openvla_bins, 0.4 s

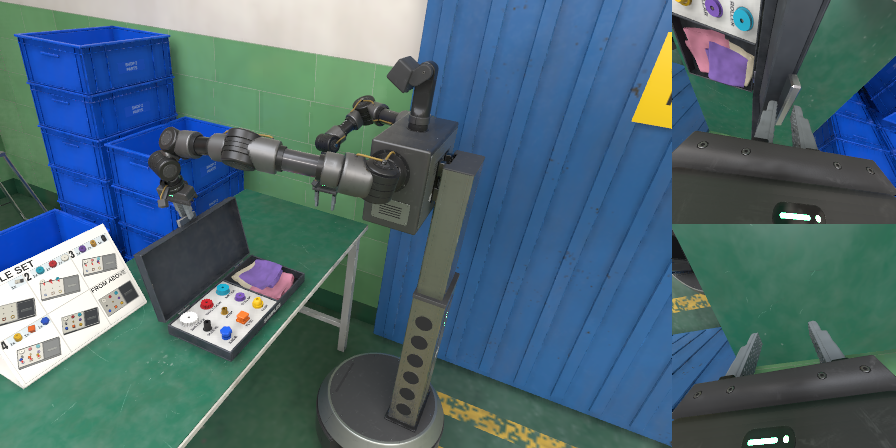R -50 -82 1983, -9 87 49, -93 -25 28, 66. L -496 -33 1479, 6 67 74, -94 -21 27, 21. Base. Camera 1845, 8 -86 -50

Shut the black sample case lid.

128 128 128 128 128 128 152 128 132 133 128 128 128 49 128 128 128
